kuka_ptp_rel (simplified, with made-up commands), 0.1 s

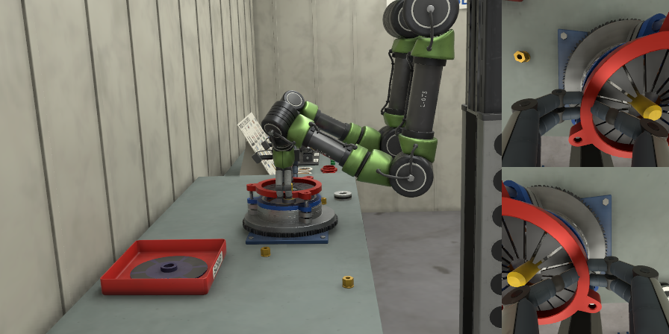R joints -9 0 119 44 -105 116, 439 -86 113, 1 4 -100, 0 -100 -4, 8, tips 0 -15 128, 12 10 130, -12 10 131. L joints -8 1 119 44 -106 116, 440 89 113, 1 -4 -100, 0 -100 4, 8, tips 0 14 128, 12 -10 130, -12 -11 130. Torso joints 673. Base. Camera 301 1611 519, 15 -97 -20, -99 -14 -6

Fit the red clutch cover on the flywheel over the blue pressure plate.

R: PTP_REL {A1 -0.01, A2 -0.28, A3 -0.41, A4 -0.12, A5 0.50, A6 -0.49}
R: GRIP(0.0)
L: PTP_REL {A1 0.00, A2 -0.23, A3 -0.54, A4 -0.13, A5 0.55, A6 -0.55}
L: GRIP(0.0)
